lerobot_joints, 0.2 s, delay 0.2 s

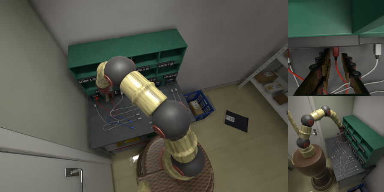R joints -30 34 39 73 -16 23 44, 629 313 893, 22 0 -98, 0 -100 0, 25. Torso joints 350. Base. Camera 45 180 1824, 48 -13 -87, -26 -97 1
{"j1.pos": -30.1, "j2.pos": 34.4, "j3.pos": 38.9, "j4.pos": 73.1, "j5.pos": -16.3, "j6.pos": 23.1, "j7.pos": 44.3, "grip.pos": 19, "t1.pos": 350.2, "forward.pos": 0.0, "left.pos": 0.0, "turn_left.pos": 0.0}

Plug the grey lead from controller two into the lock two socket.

{"j1.pos": -34.1, "j2.pos": 33.0, "j3.pos": 37.6, "j4.pos": 73.5, "j5.pos": -14.6, "j6.pos": 25.7, "j7.pos": 43.3, "grip.pos": 19, "t1.pos": 350.3, "forward.pos": 0.2, "left.pos": 0.0, "turn_left.pos": 0.0}
